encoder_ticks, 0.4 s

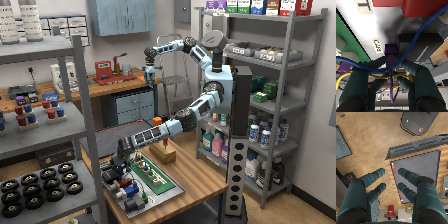R joints 136 32 -129 88 -53 78 103, 521 -179 290, 8 4 -100, -44 90 0, 26, tips 18 -21 131, 19 21 131, -19 21 131, -19 -21 131. L joints 73 66 -90 47 -48 64 7, 551 509 60, 38 -43 -82, 76 65 1, 11, tips 18 12 129, 19 -15 130, -19 -5 130, -19 6 129. Torso joints 737. Base. Camera 108 1639 884, 14 -90 -40, -99 -14 -2
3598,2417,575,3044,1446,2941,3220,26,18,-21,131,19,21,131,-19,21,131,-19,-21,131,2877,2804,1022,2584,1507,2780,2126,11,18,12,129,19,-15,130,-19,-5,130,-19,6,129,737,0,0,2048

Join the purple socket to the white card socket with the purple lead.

3598,2418,575,3045,1446,2941,3221,26,18,-21,131,19,21,131,-19,21,131,-19,-21,131,2876,2804,1022,2583,1507,2781,2126,28,18,22,131,19,-22,131,-19,-21,131,-19,21,131,737,0,0,2048
